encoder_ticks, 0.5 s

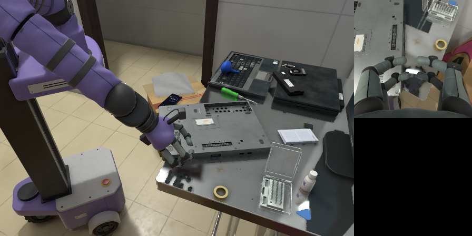R joints 113 63 47 108 -22 7 37, 300 -507 775, 60 -19 -78, -30 -95 0, 17, tips 18 -19 131, 18 14 131, -18 15 131, -18 -15 131. Torso joints 504. Camera 86 -945 1311, 30 71 -64, 92 -39 -1
3338,2764,2578,3272,1794,2132,2468,17,18,-19,131,18,14,131,-18,15,131,-18,-15,131,504

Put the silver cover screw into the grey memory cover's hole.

3461,2910,2670,3216,1747,2167,2363,12,18,-15,130,18,14,130,-18,14,130,-18,-14,131,504
